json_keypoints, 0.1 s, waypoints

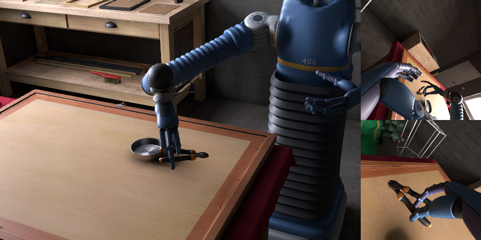R 879 -267 114, -8 6 -100, 88 47 -4, 58, tips 15 35 145, 25 62 142, 5 154 132, -12 56 139. L 702 126 318, 6 -99 12, -96 -2 30, 116, tips 15 27 139, 23 -111 142, 6 -111 142, -11 -111 137. Camera 2034 338 894, -79 -40 -46, -43 90 -4
{"right": {"points": [888.9, -273.2, 233.9, 845.1, -285.0, 116.2, 913.5, -248.2, 112.7], "thumb": [14.9, 35.3, 145.4], "index": [24.6, 61.9, 142.3], "middle": [5.0, 154.0, 132.2], "ring": [-11.9, 56.4, 138.7]}, "left": {"points": [695.4, 245.2, 303.4, 637.3, 125.0, 338.0, 767.4, 127.6, 297.8], "thumb": [15.1, 26.8, 138.8], "index": [23.1, -110.9, 142.2], "middle": [6.0, -110.8, 142.1], "ring": [-10.6, -111.5, 137.5]}}

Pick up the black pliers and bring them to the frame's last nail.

{"right": {"points": [857.7, -281.8, 233.8, 821.9, -296.3, 115.8, 872.3, -257.2, 113.0], "thumb": [16.6, 67.0, 138.4], "index": [22.4, 47.2, 136.8], "ring": [-10.6, 45.2, 133.8]}, "left": {"points": [695.2, 244.7, 303.4, 637.1, 124.5, 338.0, 767.2, 127.2, 297.9]}}
